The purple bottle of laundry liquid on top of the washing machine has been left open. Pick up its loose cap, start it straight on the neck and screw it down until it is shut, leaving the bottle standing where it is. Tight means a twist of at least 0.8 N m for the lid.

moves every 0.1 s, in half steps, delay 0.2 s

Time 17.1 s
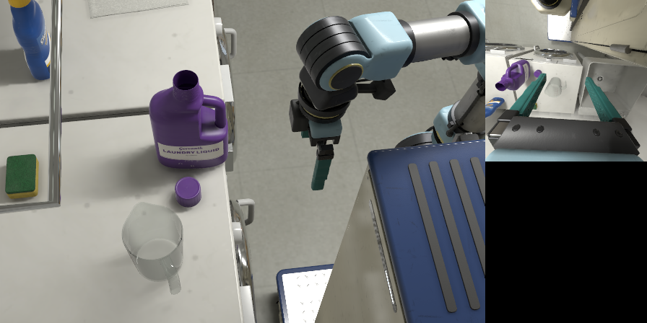C560 R531726385501600500512500401080e609693416

hold
R495508507500498502500
R486524514501496506500
R473544524502494512500
R460562534502492516500
R453574541503488520500
R448580545503486522500
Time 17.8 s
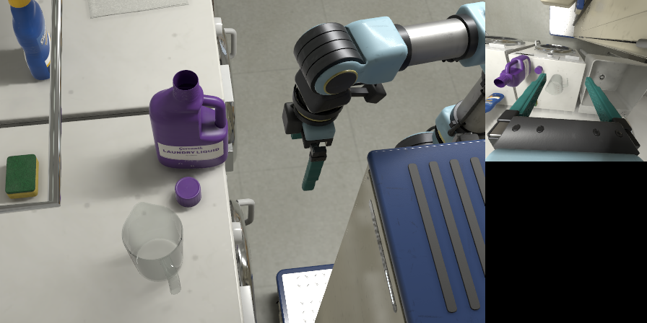C560 R527733388495600501515502401080e611693416

R448582545503488524500
R446584546503488524500
R448582545505488524500
R448582545507488523500
R447584543507488523500
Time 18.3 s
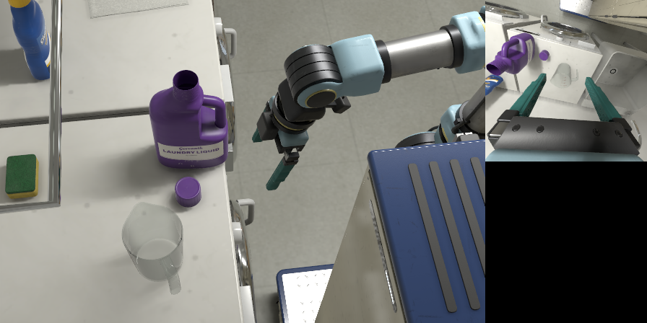C560 R513755400476597502525508404080e617694417

R447584543505488524500
R447584541507488519500
R449586541506488513500
R453588539507488505500
R455590538506488497500
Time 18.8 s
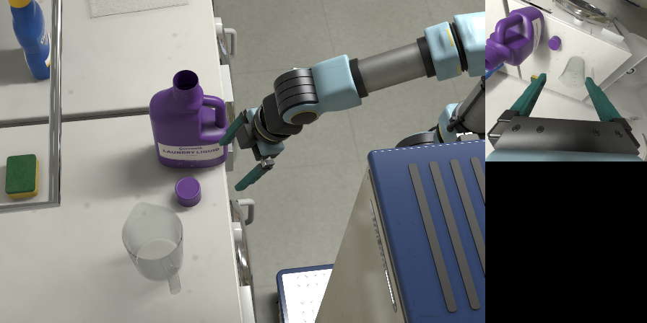C560 R499778411458591504534520408080e613694417

R456592536505488489500
R458592536502490484500
R460594534501494478500
R464596533500496472500
R468590531498496468500
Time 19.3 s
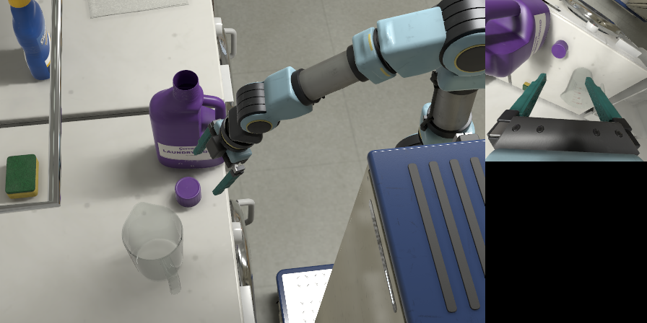C560 R489801420464593503544520412080e588692419

R471582524498496468500
R474572520499498474500
R480560517499498480500
R486544514498498484500
R491530507498500488500
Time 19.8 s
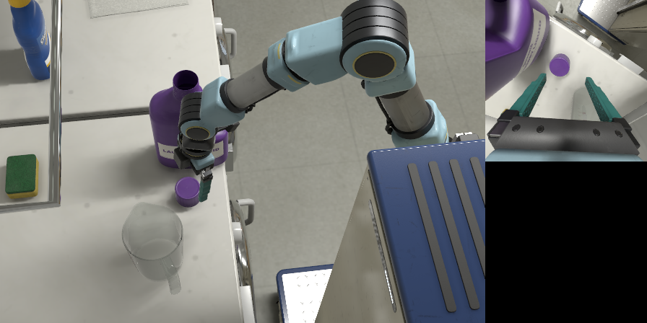C560 R480826428492600501551505414080e554701422

R496516503499500494500
hold
hold
hold
hold
hold
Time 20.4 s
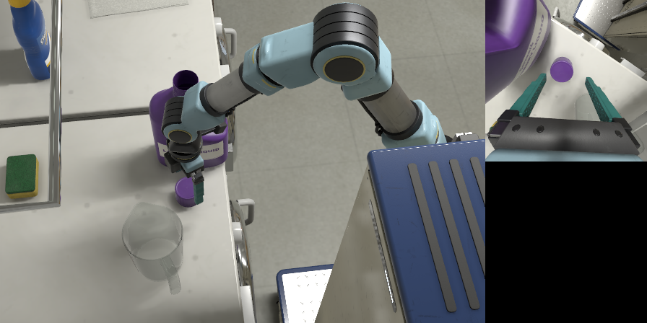C560 R478832430500600500551500414080e544707424

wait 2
R499510506
R496526513
R496542513
R497550510
R499550506
R500542502
R500530500
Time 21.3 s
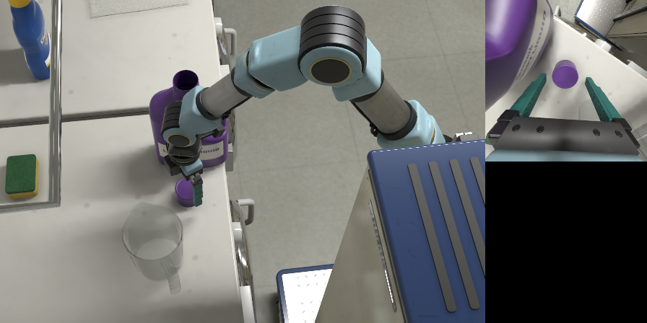C560 R477840432500600500551500414080e539710426

R500518500
R500508500
R502502500
hold
R500498500500500500464
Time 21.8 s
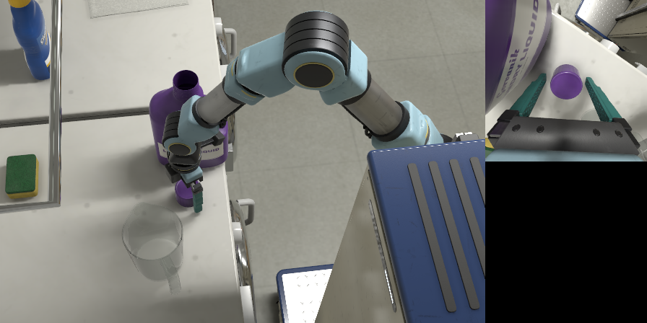C560 R477847432500600500551500414080e534714426

R500498500
hold
hold
hold
hold
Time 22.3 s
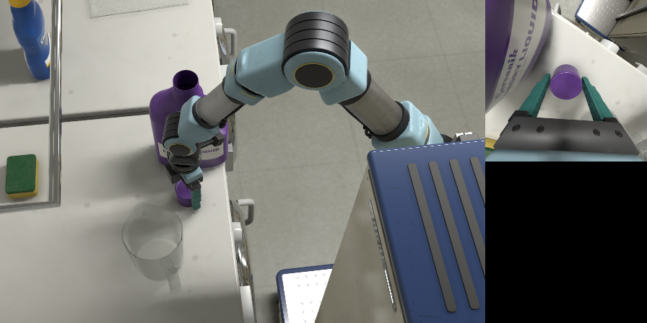C560 R477847432500600500551500414058e534714426

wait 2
R502482500
R502464498500498500500
R499456496503490506500
R497456496504480514500
R496450497506472517500
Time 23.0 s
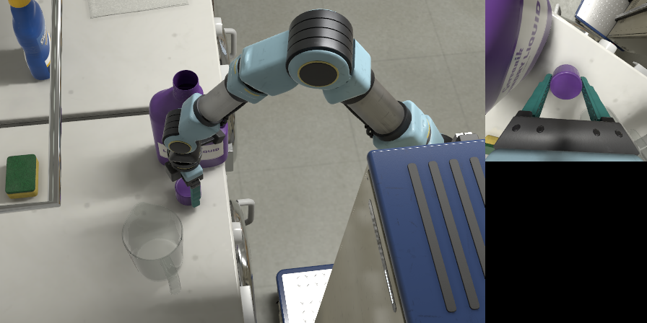C560 R477844432500600500552500415057e536712426

R496446499509470519500
R496444497509468519500
R496442499511468521500
R496442499511468521500
R498442498513468518500
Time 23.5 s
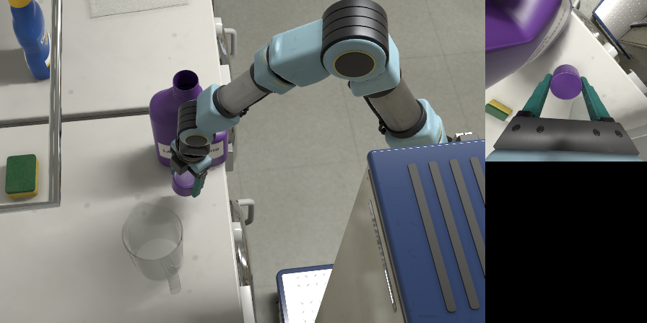C560 R476831431484599504570514430057e549704425

R498442500515470518500
R498442498515470518500
R498440500516470516500
R498440502518468512500
R500436502517466506500
